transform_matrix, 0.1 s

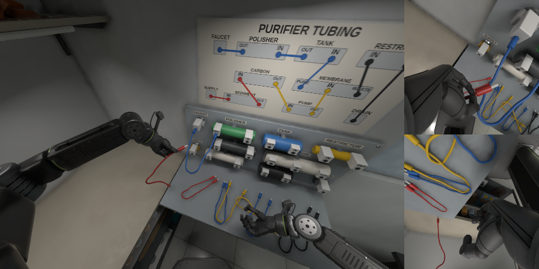R 304 -151 175, 51 86 5, -32 25 -92, 14, tips 14 20 91, 14 59 91, 5 36 62, -8 34 55, -18 33 50. L 477 96 318, -25 -80 -54, -58 -32 75, 0, tips 15 -32 90, 16 -46 92, 6 -38 53, -8 -35 48, -18 -34 43. Base. Head 0 44. Camera 135 0 745, 72 0 -69, 0 -100 0
right matrix: 0.798 -0.318 0.513 0.304 -0.452 0.247 0.857 -0.151 -0.399 -0.915 0.053 0.175; gripper: 0.014; thumb: 0.014 0.020 0.091; index: 0.014 0.059 0.091; middle: 0.005 0.036 0.062; ring: -0.008 0.034 0.055; little: -0.018 0.033 0.050
left matrix: 0.772 -0.585 -0.249 0.477 -0.501 -0.320 -0.804 0.096 0.390 0.745 -0.540 0.318; gripper: 0.000; thumb: 0.015 -0.032 0.090; index: 0.016 -0.046 0.092; middle: 0.006 -0.038 0.053; ring: -0.008 -0.035 0.048; little: -0.018 -0.034 0.043
base: 0.000 0.000 0.000
head: -0.001 0.759

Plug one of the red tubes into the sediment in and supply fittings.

right matrix: 0.595 -0.378 0.709 0.293 -0.539 0.466 0.701 -0.138 -0.596 -0.800 0.074 0.153; index: 0.014 0.058 0.091; middle: 0.005 0.036 0.063; ring: -0.008 0.034 0.056; little: -0.017 0.033 0.050
left matrix: 0.792 -0.517 -0.325 0.441 -0.502 -0.248 -0.829 0.052 0.348 0.819 -0.456 0.362; thumb: 0.020 -0.059 0.066; index: 0.023 -0.018 0.064; ring: -0.008 -0.036 0.048; little: -0.018 -0.035 0.043
head: -0.003 0.760
